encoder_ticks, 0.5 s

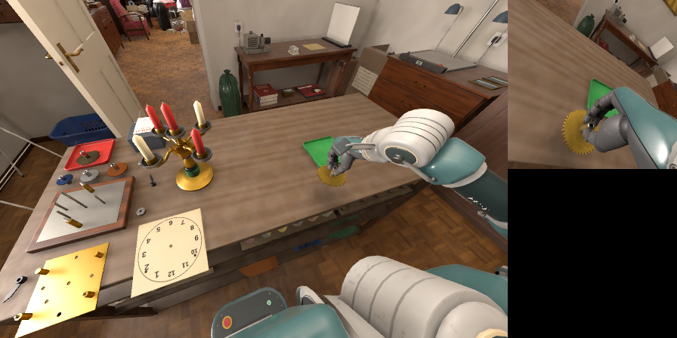R joints 122 112 -105 143 -112 83 -135, 340 -358 981, 0 0 -100, 96 -26 0, 7, tips 15 34 124, 24 55 125, 6 57 125, -10 43 56, -22 41 51. Torso joints 638. Base. Head -20 50. Camera 123 -32 1355, 60 -22 -77, -34 -94 0
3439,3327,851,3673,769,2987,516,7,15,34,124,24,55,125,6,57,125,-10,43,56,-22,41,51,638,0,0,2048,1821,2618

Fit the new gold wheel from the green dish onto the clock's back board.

3439,3323,852,3675,770,2990,521,0,14,43,121,23,51,124,6,52,122,-11,42,56,-21,42,52,638,1,45,2049,1821,2617
